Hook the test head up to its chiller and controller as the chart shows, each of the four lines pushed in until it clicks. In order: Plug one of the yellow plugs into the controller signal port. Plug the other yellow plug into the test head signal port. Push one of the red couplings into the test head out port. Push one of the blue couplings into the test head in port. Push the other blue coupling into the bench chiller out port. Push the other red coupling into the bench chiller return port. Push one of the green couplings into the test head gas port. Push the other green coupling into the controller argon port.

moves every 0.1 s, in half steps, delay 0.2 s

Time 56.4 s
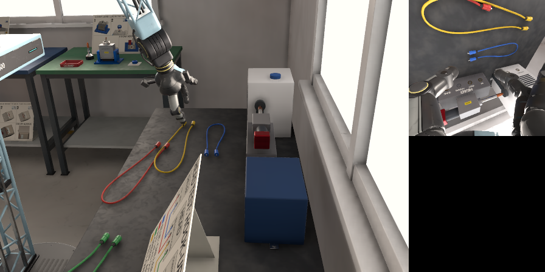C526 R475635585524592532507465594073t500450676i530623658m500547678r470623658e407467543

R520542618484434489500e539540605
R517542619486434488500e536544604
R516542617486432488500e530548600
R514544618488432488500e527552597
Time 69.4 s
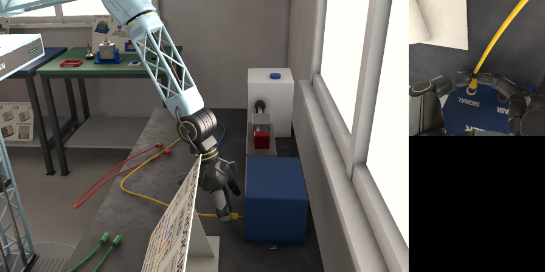C526 R508677481528594480506519598007t500479657i530630652m500509659r470625657e429518531

hold
R502500499
R506500499
R508500499
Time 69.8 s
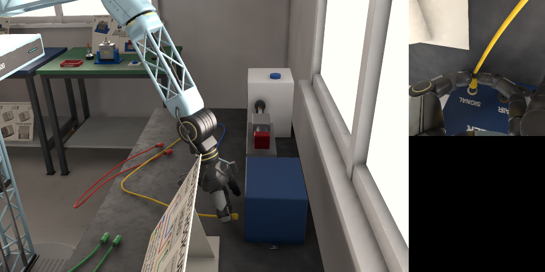C526 R508677480528594480506519598007t500479657i530630652m500509659r470625657e429519531

R508500499
R508500499
R511498500499498498500
R513498499
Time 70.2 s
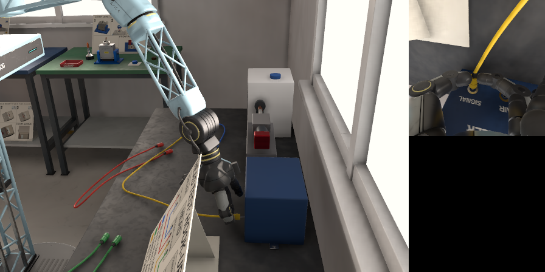C526 R509677480528594480506519598007t500479657i530630652m500509659r470625657e430520531

R513498499500498500500
R515496500
R515498500500498500500
R517498499
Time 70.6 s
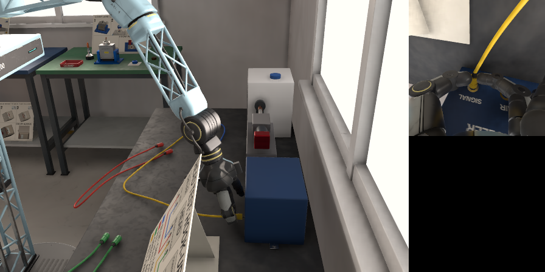C526 R511677480528594480505519598007t500479657i530630652m500509659r470625657e430521531

R519498498
R522496499
R523498499500498500500i500496504r500502498
R523498499r500506494
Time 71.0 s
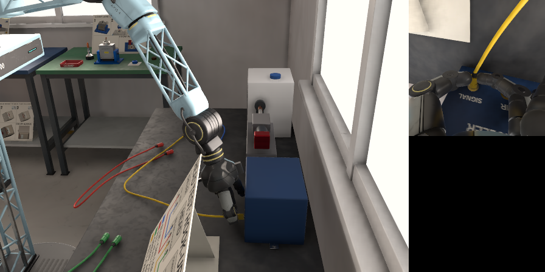C526 R512677480529594481504519598007t500479656i530630652m500509659r470625656e430521531

R526498500i500496504
R529498501
Rr500502498
hold
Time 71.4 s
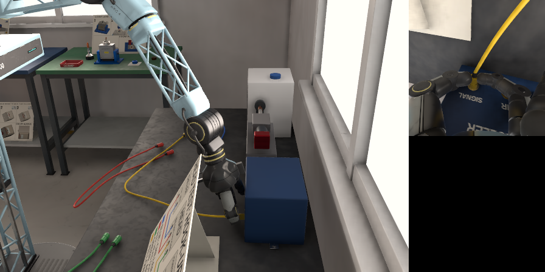C526 R513677480528594481503519598007t500479656i530626655m500510659r470630652e430522530

hold
R520496500
R512496502
R507498501
R503498503r500495505
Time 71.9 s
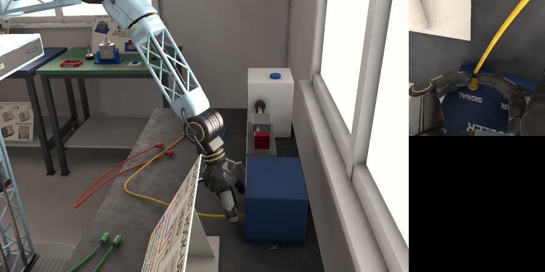C526 R513677480529594481504519598007t500479656i530626656m500509659r470631651e430522530

R502498504
Rr500495505
Rr500496504
Rr500497502
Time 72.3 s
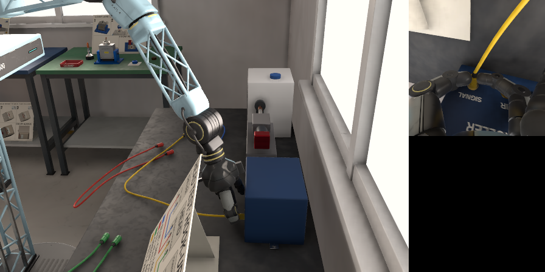C526 R512676480529594481504519598007t500479657i530626656m500509659r470628654e430521530

R501500502r500500499
hold
hold
hold
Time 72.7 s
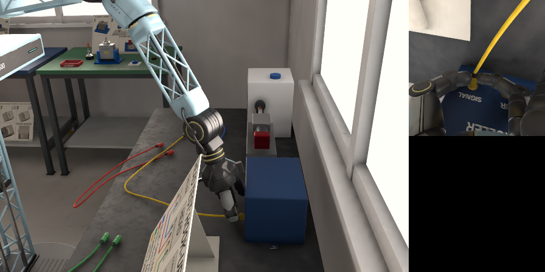C526 R512676480529594481503519598007t500479657i530626656m500509659r470625657e430521530

R499500503
hold
R498500501
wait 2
Rt500510495m500484491r500502498
Rt500499500m500499500r500501500
Rm500499500
Rm500500499
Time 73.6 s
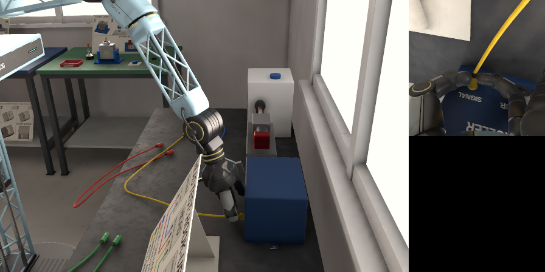C526 R512676480529594481503519598007t500479657i530626656m500509659r470624657e429521530

Rt500500499m500500499r500503497
Rt500499499m500501499r500505495
Rt500495499m500504499
Rt500493501m500512500r500498502
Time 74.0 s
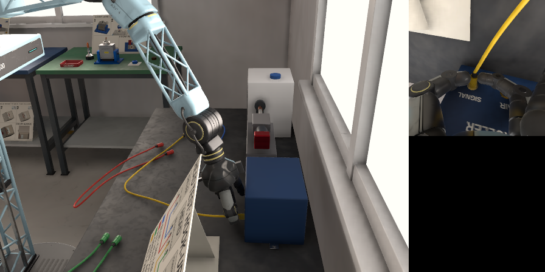C526 R512676480529594481503519598011t500477657i530626656m500511660r470626656e430521530

Rt500494501m500512500
Rt500499501i500499501m500508501
Rt500502500m500502500
Rt500504500
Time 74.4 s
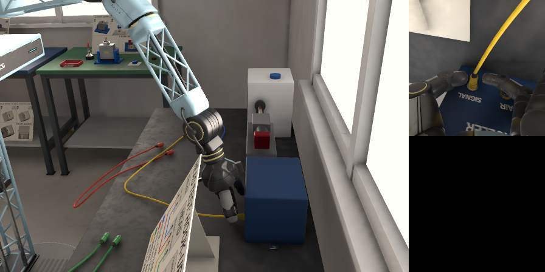C526 R512676480529594481504519598027t500471657i530626656m500521660r470626656e430521530

Rt500504500m500499500r500499501
hold
hold
R499488503t500499500m500502500
R501476506
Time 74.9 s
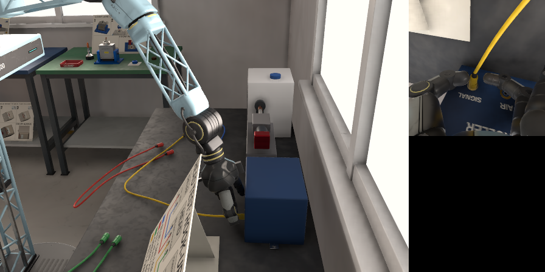C526 R512676480529594481504519598024t500475657i530625657m500522660r470625656e430521530

R498464512r500499501
R495462519499498503500
R491460530497496503500
R481464547499492507500
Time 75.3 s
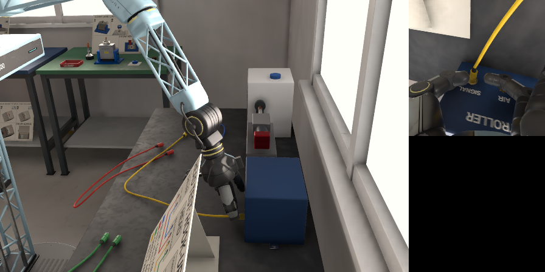C526 R512672481529594481504519598026t500474657i530625657m500524660r470625657e429517531

R470466572498486510500r500501499
R461470591495482513500
R455474607496478515500e501450589
R452478615496476517500e497452589
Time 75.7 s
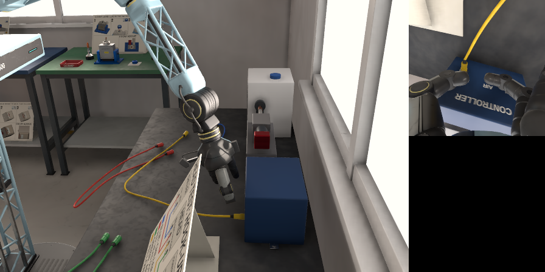C526 R508664491526595481497520598026t500474657i530625657m500524660r470624658e428507539

R452480615496476517500
R453482614498474516500
R458482619502474514500
R460482620504474514500
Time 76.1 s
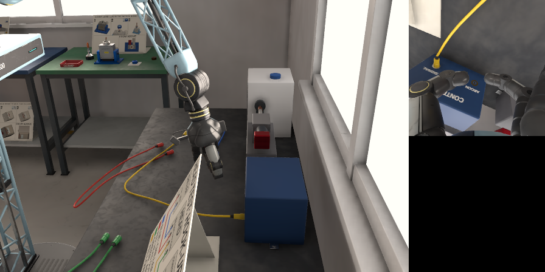C526 R498659514520596482478522595027t500474657i530625657m500524660r470625657e427496556

R465482620505472511500
R470482622507472510500e483468540
R474484620508472508500e484472533
R476486621509472507500e485474522
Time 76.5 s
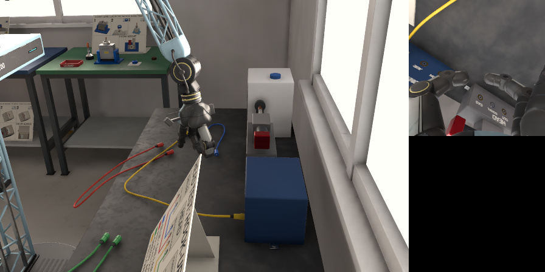C526 R490655539515598487458518589027t500474657i530625657m500524660r470625657e424487567

R478486621513472505500e487476510
R478488621514472503500
R481492622514472503500
R481494623514470503500
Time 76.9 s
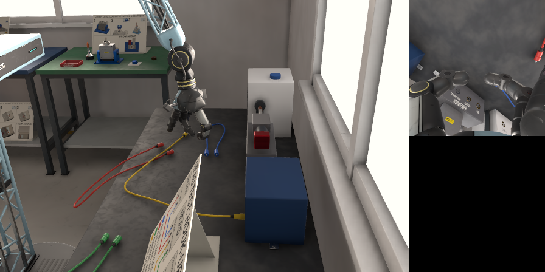C526 R485652565512599496440511579027t500474657i530625657m500524660r470625657e421482574

R479500622516472502500
R477506619518472501500
R476516617520472500500
R476524617519472498500
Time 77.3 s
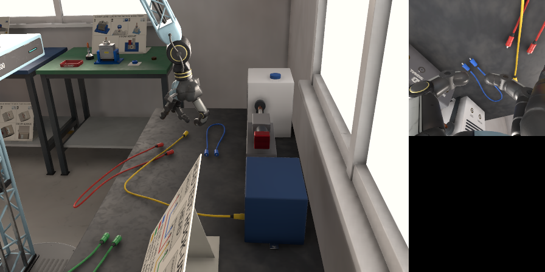C526 R480651591510599508424503565027t500474657i530625657m500524660r470625657e419480575

R475538613521474498500e527548482
R474550607521476498500e532562478
R476562591518478497500
R478568575515482495500
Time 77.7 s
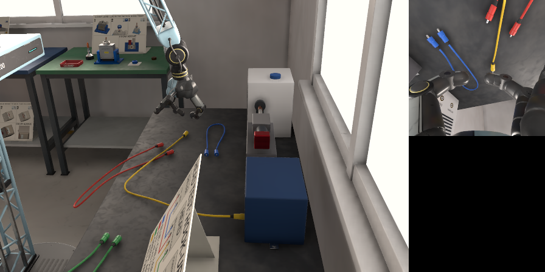C526 R475656617508597522413496548027t500474657i530625657m500524660r470625657e423486572

R482566558513486494500
R487558540511490495500
R492546523
R495534509504498498500
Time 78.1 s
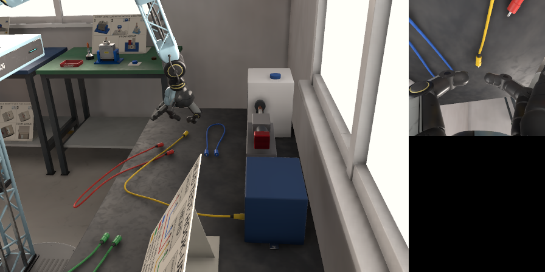C526 R470669634506594533407494535027t500474657i530625657m500524660r470625657e430501570

R499518503
hold
hold
hold
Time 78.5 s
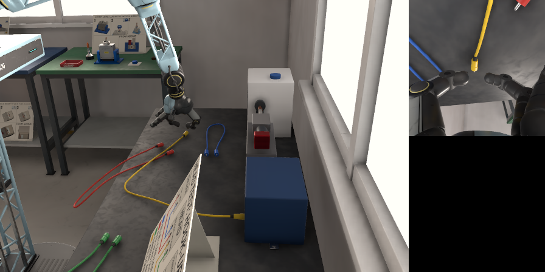C526 R469677637507593536405494532027t500474657i530625657m500524660r470625657e433509569

R501514502504498498500
R503528501506494499500
R501542497506494499500
R501546497506496499500
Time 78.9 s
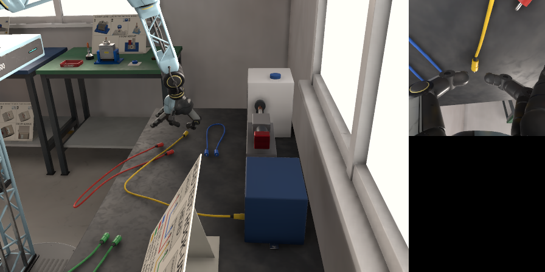C526 R469678637507593537405495532027t500474657i530625657m500524660r470625657e433511568

R500540500
R500528500502498499500
R500512500
Ri500502498
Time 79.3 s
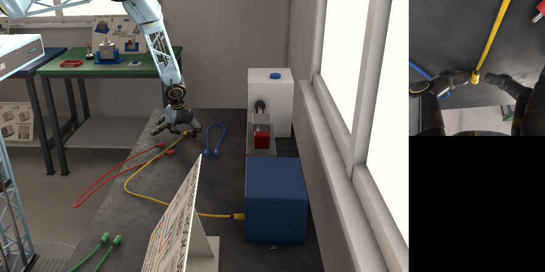C526 R469687637505591540404493528027t500474657i530625657m500524660r470625657e436522562

R498506501t500499502
hold
Rt500500502i500499500m500498500
R496506502t500504501m500495500
hold
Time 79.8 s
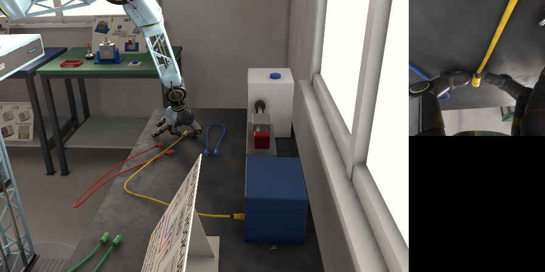C526 R470688637506591540404494527026t500475656i530625656m500524660r470625657e436523562

Rm500495500
R497506503t500503501m500495500
Rm500495500
Rt500502501m500495500
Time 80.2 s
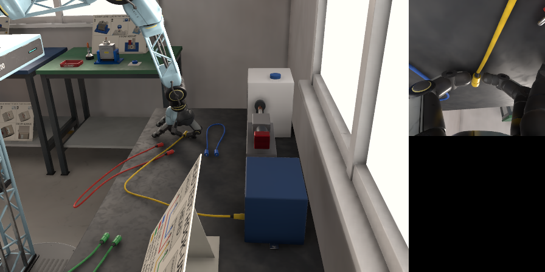C526 R469688637505591540404494527018t500478657i530623658m500519660r470625657e436523562

Rt500503501m500495500
Rt500503501m500499500
Rt500502499i500501499m500494497r500498501
Rt500509495i500498502m500482489r500494505
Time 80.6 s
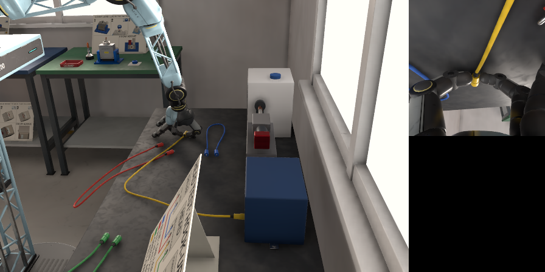C526 R469687637505591540404493527011t500480657i530623658m500514660r470625657e436523562

Rt500516490i500494505m500472479r500493506
R498506501t500518489i500491508m500471479r500492506
Ri500503497r500506495
Ri500506494
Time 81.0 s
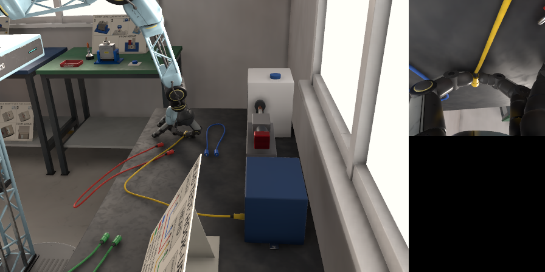C526 R469688637505591540404493527008t500481657i530623659m500512659r470620660e436523562

Ri500508492
Ri500502498
Ri500497503
hold
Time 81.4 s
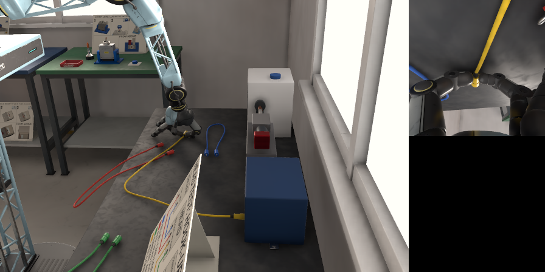C526 R469688637505591540404493527008t500481656i530627655m500513659r470626656e436523562

hold
hold
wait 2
R498496501
R498482501
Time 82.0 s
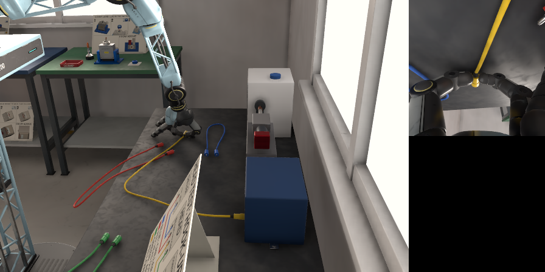C526 R469688637506591540404494527008t500481656i530625656m500513659r470626656e436523562

R500454500
R503426497502502499500
R513406486502506499500
R527398473503512497500
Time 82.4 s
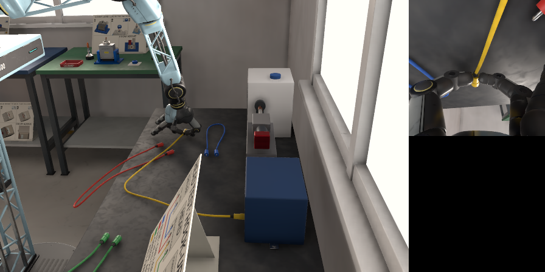C526 R469683638506591541404494528006t500482657i530624658m500512659r470626656e435519561

R545402452505520496500
R556416432507528495500
R562440412507538497500
R564462401509546500500
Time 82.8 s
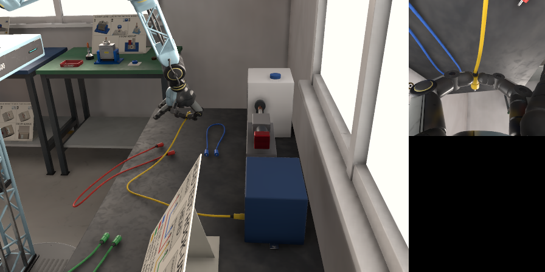C526 R475663632512590542407496536006t500482657i530624658m500512659r470626656e429502555

R561486393511554504500
R557506390513560510500
R552524393514562513500
R550536400515562515500
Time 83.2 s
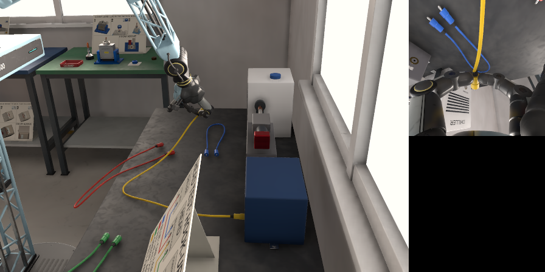C526 R488654612526588540424493564007t500482657i530624658m500512659r470626656e424496540

R549546407518562516500
R549552411519562518500
R548556418520560515500
R547556427518554512500
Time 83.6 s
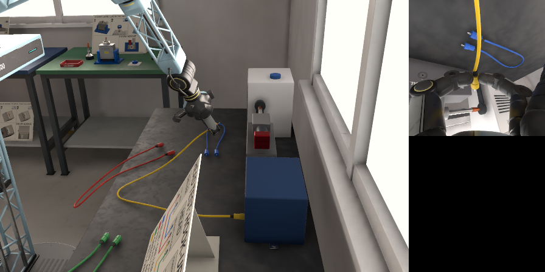C526 R499661591533587537461477589007t500482657i530624658m500512659r470626656e424504527

R541550439516544506500
R538540451512534503500
R532524469507520501500
R527510486502508499500
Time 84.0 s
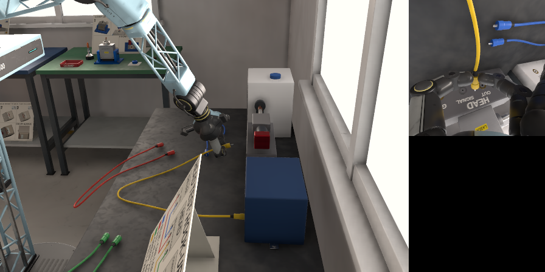C526 R509672575539585534501462593007t500482657i530624658m500512659r470626656e425518519

R514502498
hold
hold
R509500501506496513500
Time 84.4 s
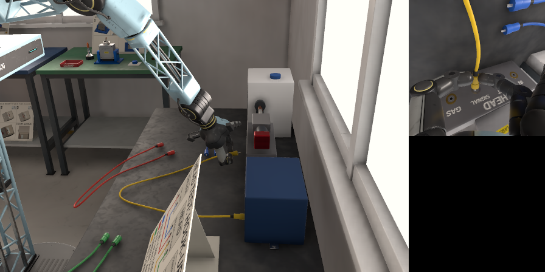C526 R515676571541585533510459591007t500482657i530624658m500512659r470626656e425523518

R516500502514488527500
R519500503516486532500
R516500502515486530500
R511498500510492522500
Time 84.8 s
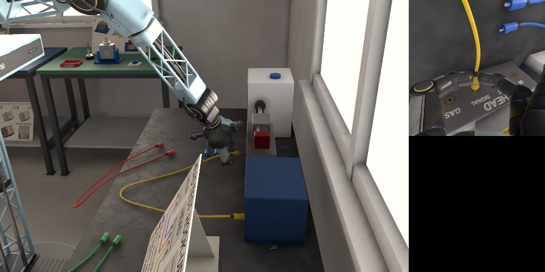C526 R516676571533586538510456589006t500482657i530624658m500511659r470626656e427524521

R503500501504496509500
hold
R500498500500500500500
hold
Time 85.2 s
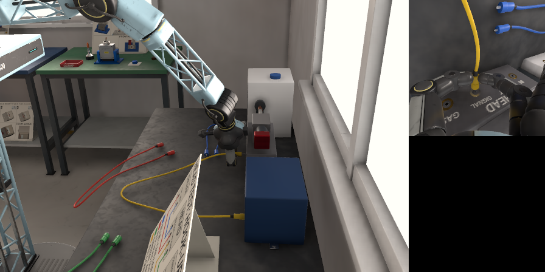C526 R518676571517587546512452587006t500482657i530624658m500511659r470626656e430529527

hold
hold
hold
hold
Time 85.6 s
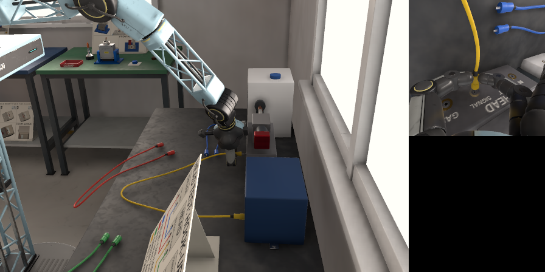C526 R518676572517587546512452587006t500482657i530624658m500511659r470626656e430529527

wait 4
R502502499501498502500
R506502499501494502500
R511502500
R511500500
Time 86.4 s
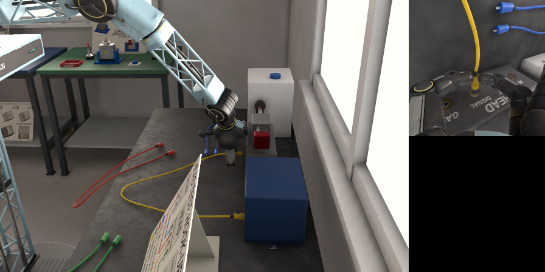C526 R518676571516587547511452587006t500482657i530624658m500511659r470626656e430530527

R511498500
R513496501
R515496500
R515496500
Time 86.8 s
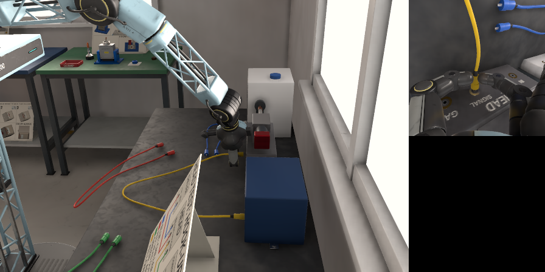C526 R520676571514587547510451587006t500482657i530624658m500511659r470626656e431532528

R517496499500500500500
R519496498
R523496499
R525496498
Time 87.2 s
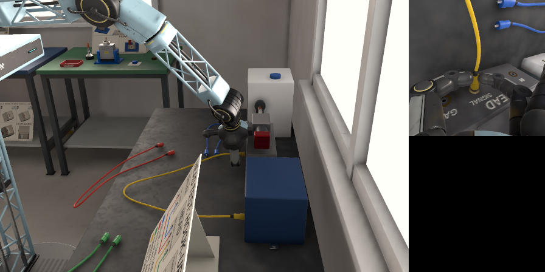C526 R521676571514587547510451587006t500482657i530624658m500511659r470626656e431533529

R527496497
R523498499
hold
hold
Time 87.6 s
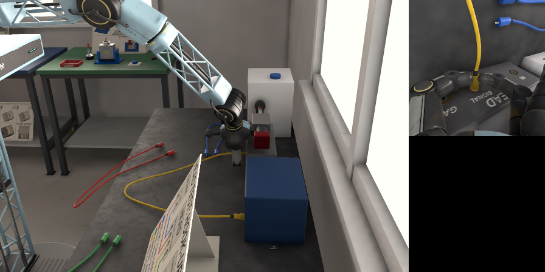C526 R522676571513587547510451587006t500482657i530624658m500511659r470626656e431534530

R515498500
R509498500
R503498501
R499498503
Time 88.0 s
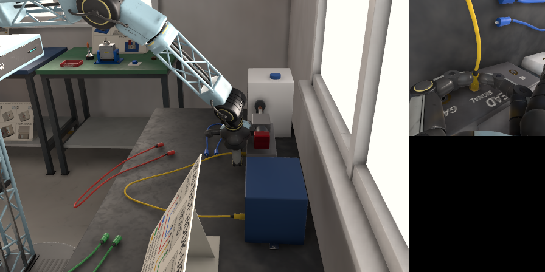C526 R522676571514587547510451587006t500482657i530624658m500511659r470626656e431534530

R498498501
R496498502
hold
hold
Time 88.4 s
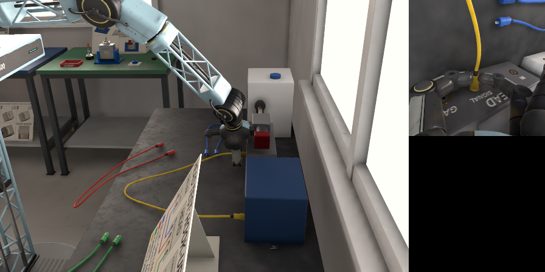C526 R522676571514587547510451587006t500482657i530624658m500511659r470626656e431533529

Rt500509495m500485491
Rt500500499m500499500
Rt500499500m500501500
hold
Rt500499500m500501500
Rm500501500
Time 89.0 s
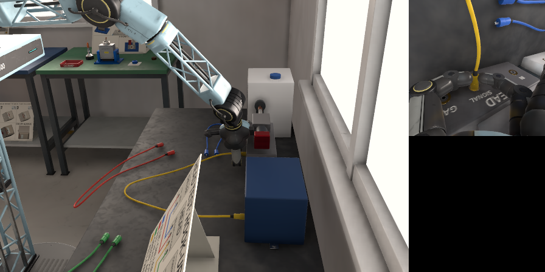C526 R522675571514587547510451587009t500480657i530624658m500512660r470626656e431533529

Rt500495500m500505500
Rt500493501m500510500r500499501
Rt500493501i500501499
Rt500496501m500505501
R500500500t500500501
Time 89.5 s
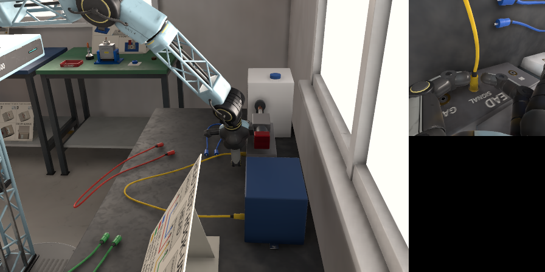C526 R522676571514587547510451587020t500475657i530624658m500519660r470626656e431533529

Rt500503500
hold
hold
R495488498t500499500m500502499
R489474494m500502500e495466498
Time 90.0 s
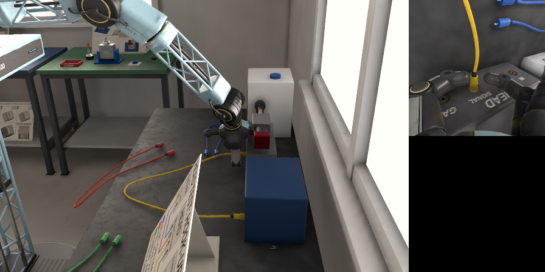C526 R522676571514587547510451587024t500475658i530625657m500522660r470625656e431533529

R477454492499498498500
R463442494496496495500m500501500
R443434505491490489500
R425432519486484482500
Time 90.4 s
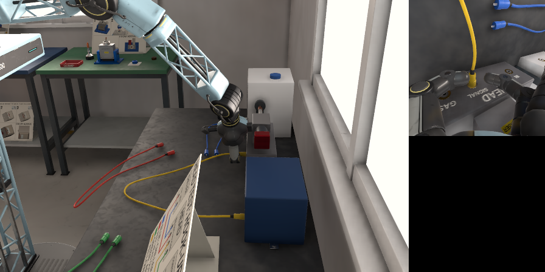C526 R519671571515587547509452587026t500474658i530625657m500523660r470625656e430526528

R411440532482480477500
R403452538481476476500
R396466543483474475500
R390478543484472474500
